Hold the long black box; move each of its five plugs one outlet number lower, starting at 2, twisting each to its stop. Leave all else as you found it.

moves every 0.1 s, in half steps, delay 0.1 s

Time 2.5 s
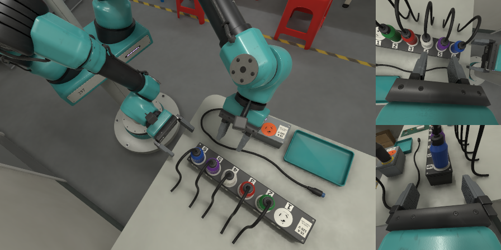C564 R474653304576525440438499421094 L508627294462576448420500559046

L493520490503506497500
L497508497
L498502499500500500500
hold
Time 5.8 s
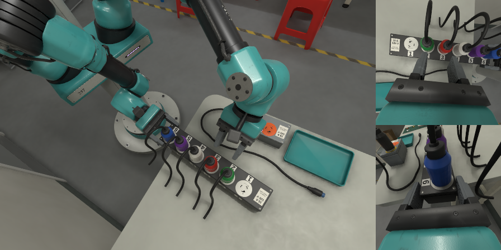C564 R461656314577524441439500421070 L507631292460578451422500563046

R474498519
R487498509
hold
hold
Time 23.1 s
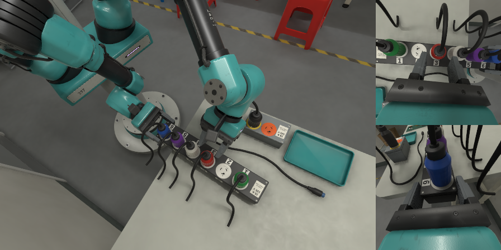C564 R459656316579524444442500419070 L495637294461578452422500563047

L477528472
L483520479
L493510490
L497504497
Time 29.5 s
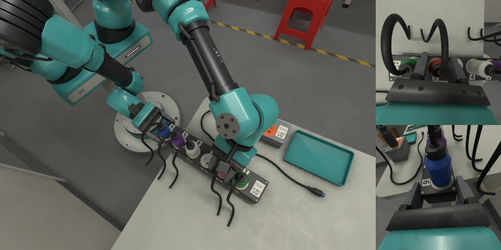C564 R459656316579524444442500419070 L501643280459579453425500566044

L524466534
L527456551500498500500
L508460560500496500503
L464478560502496501500
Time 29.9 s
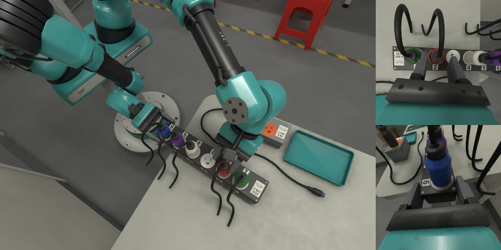C564 R459656316579524444442500419070 L506637287460578453424500566044

L432494555
L425502551501498498500
L433504545
L447502533502498501500
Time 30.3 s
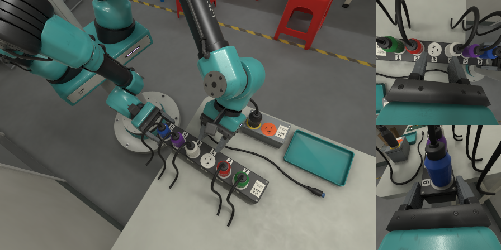C564 R459656316579524444442500418070 L494635300461579452423501563047

L467502520
hold
L498500501
L500500500
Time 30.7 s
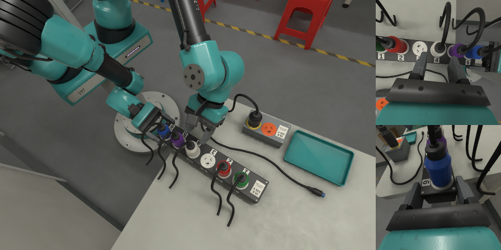C564 R459656316579524444442500418070 L486635304462579452422500563047

hold
L495506494
L488518484
L478528475
L473534469
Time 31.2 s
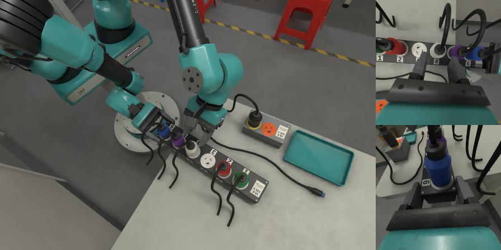C564 R459656316579524444442500419070 L485637303461579452422500563047

L473530469
L480526476
L488516484
hold
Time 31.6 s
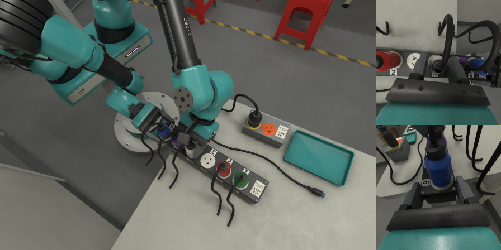C564 R459656316579524444442500419070 L480643297461579453422500563047

hold
L500500500500500500480
L500500500
hold
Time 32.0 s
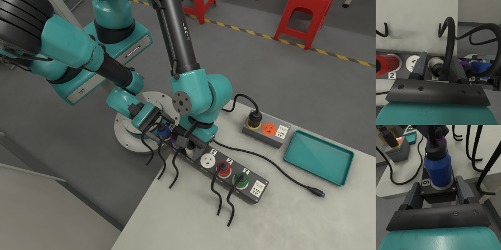C564 R459656316579524444442500419070 L479644296461579452422500563043

hold
hold
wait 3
L502498499500486500500
L503498497500470500500
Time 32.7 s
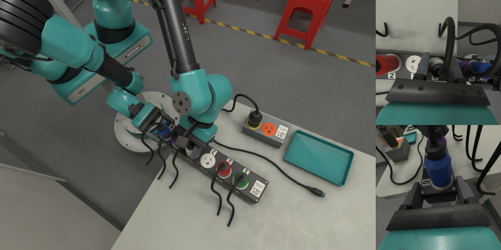C564 R459656316579524444442500419070 L479644296461579452422500563037

L505498497500462500500
L505498497500462500500
L504498499500464500500
L504498499500466500500
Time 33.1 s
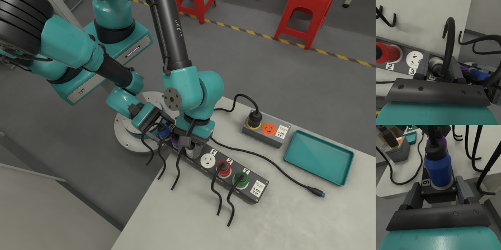C564 R459656316579524444442500418070 L480644295474579445409500542037

L502496499500478500500
L500494500
L500488500
L500488500
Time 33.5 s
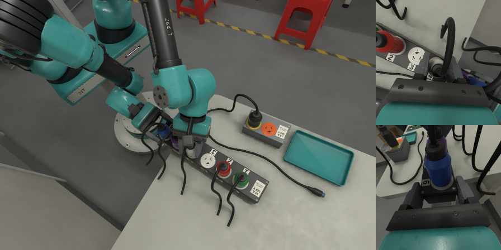C564 R459656316579524444442500418070 L480643295483579441404500527037

hold
hold
hold
L500490500
L502480501
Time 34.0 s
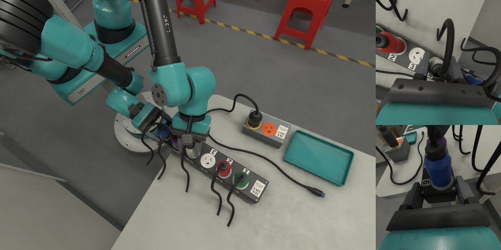C564 R459656316579524444442500418070 L480642295483579441404500527037

L510474495
L518476487500502500500
L528486481
L536496477
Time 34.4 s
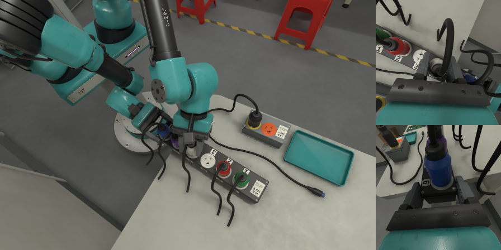C564 R459656316579524444442500418070 L482637294483579441404500528037

L536500475500502500500
L534502476
L523510484
L513512491
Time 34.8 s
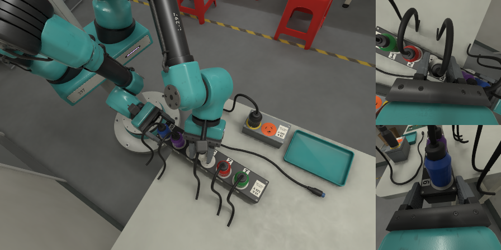C564 R459656316579524444442500418070 L490637289482579442404500529037

L503510497
hold
hold
hold
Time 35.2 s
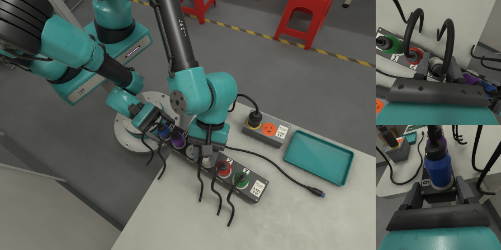C564 R459656316579524444442500418070 L492639288482579441404500529037

L500502500
L501504498
L501510498
L500514500
L500516500
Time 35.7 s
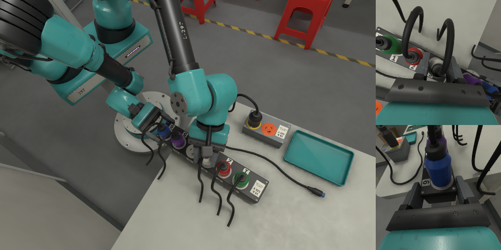C564 R459656316579524444442500418070 L492640287482579442404500529037

L500518500
L500516500
L500512500500504500500
L498508501500516500500
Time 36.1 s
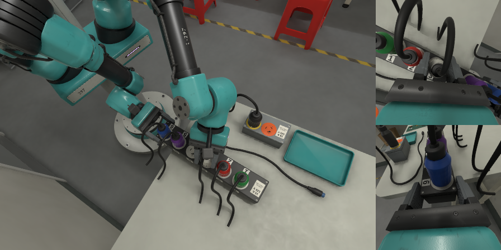C564 R459656316579524444442500418070 L492644287482579441404500529037

L498504501500530500500
L496504501500538500500
L495504503500538500500
L495504503500538500500
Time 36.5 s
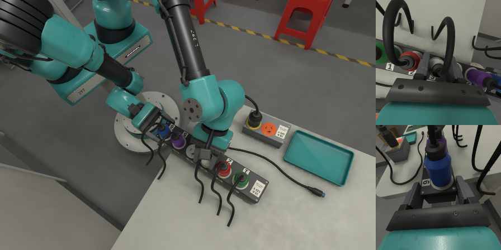C564 R459656316579524444442500418070 L491644288470579447413500549037

L495502503500536500500
L498500501500526500500
L500496500
L500494500
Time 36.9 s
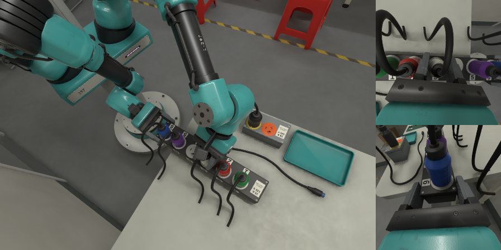C564 R459656316579524444442500419070 L490644288460579454424500565037

hold
hold
L500494500500502500510
L500494500500502500507
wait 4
